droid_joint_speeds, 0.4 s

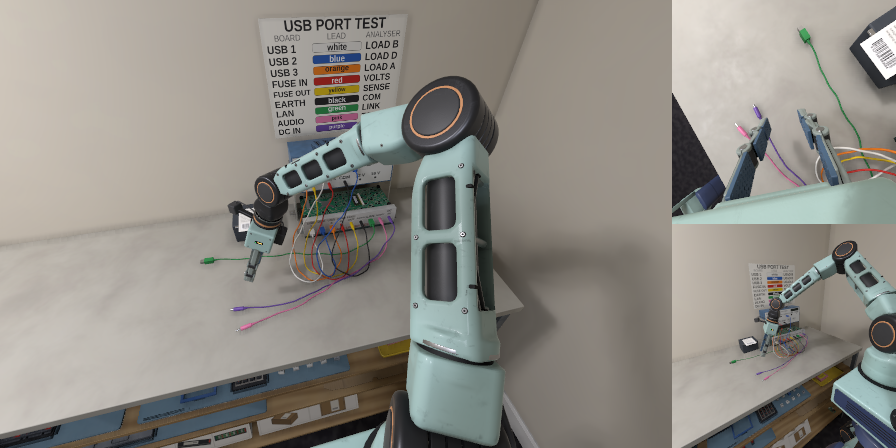R joints 26 49 55 105 -38 35 -28, 535 211 960, 12 34 -93, 95 -32 0, 50. Torso joints 412. Base. Camera 1 115 1555, 72 -18 -67, -24 -97 0

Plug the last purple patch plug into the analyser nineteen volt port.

[-0.27, 0.16, -0.15, 0.16, -0.20, -0.25, -0.05, 0.64, 0.000, 0.000, 0.000, 0.000]
